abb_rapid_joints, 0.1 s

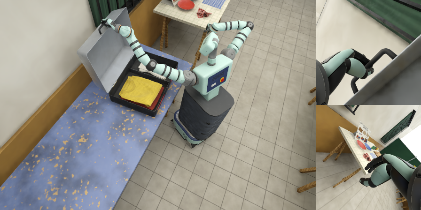R joints 150 99 -115 139 -149 112 -118, 452 -323 269, 21 -15 -97, 79 -55 26, 26, tips 13 20 104, 18 58 105, 4 59 105. L joints 114 78 -60 47 48 -44 48, 690 597 564, 72 47 -51, -43 -27 -86, 2, tips 14 -36 101, 17 -51 104, 3 -50 104. Torso joints 167. Base. Camera -554 1020 1536, 40 -32 -86, -57 -82 4
T_ROB_R: MoveAbsJ [150.0,99.0,-115.4,139.1,-149.3,111.8,-118.2], vmax, fine, tool0;
T_ROB_R: g_MoveTo 26.2;
T_ROB_R: Set_thumb [12.6,20.1,104.0];
T_ROB_R: Set_index [17.8,58.4,105.3];
T_ROB_R: Set_middle [3.5,59.4,104.8];
T_ROB_L: MoveAbsJ [114.0,78.0,-60.0,46.5,47.9,-44.1,48.5], vmax, fine, tool0;
T_ROB_L: g_MoveTo 1.7;
T_ROB_L: Set_thumb [13.5,-36.4,101.4];
T_ROB_L: Set_index [17.5,-50.8,104.5];
T_ROB_L: Set_middle [3.5,-50.5,104.3];
Set_torso [166.7];
Set_base [0.0,0.0,0.0];

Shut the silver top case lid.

T_ROB_R: MoveAbsJ [150.1,99.2,-115.4,139.3,-149.4,112.0,-118.3], vmax, fine, tool0;
T_ROB_L: MoveAbsJ [113.8,78.5,-60.0,47.4,47.8,-44.6,49.1], vmax, fine, tool0;
T_ROB_L: g_MoveTo 0.0;
T_ROB_L: Set_thumb [15.4,-51.7,94.3];
T_ROB_L: Set_index [16.8,-36.6,98.9];
T_ROB_L: Set_middle [3.5,-43.5,101.2];
Set_base [0.1,-0.2,0.0];
